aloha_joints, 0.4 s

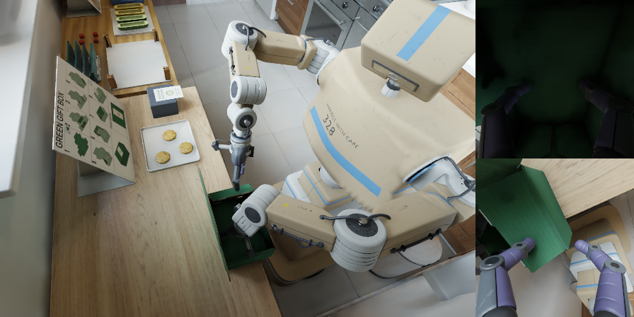R joints 109 15 -97 97 -69 12 -59, 410 -56 868, 7 28 -96, -57 -78 -27, 59, tips 0 -38 146, 0 38 146. L joints 100 4 -111 67 -63 20 -29, 466 75 769, -2 -20 -98, 100 -8 -1, 70, tips 0 44 146, 0 -43 146. Torso joints 383. Base. Camera 636 318 1608, -28 -50 -82, -92 40 7
[1.742, 0.078, -1.940, 1.165, -1.099, 0.344, -0.498, 0.55, 0.000, 0.044, 0.146, 0.000, -0.043, 0.146, 1.899, 0.266, -1.688, 1.698, -1.196, 0.208, -1.027, 0.47, 0.000, -0.038, 0.146, 0.000, 0.038, 0.146, 0.383, 0.000, 0.000, 0.000]

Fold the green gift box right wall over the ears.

[1.736, 0.087, -1.938, 1.185, -1.091, 0.321, -0.491, 0.58, 0.000, 0.044, 0.146, 0.000, -0.046, 0.148, 1.969, 0.117, -1.800, 1.629, -1.178, 0.180, -1.220, 0.50, 0.000, -0.042, 0.146, 0.000, 0.038, 0.146, 0.380, 0.000, 0.000, 0.000]
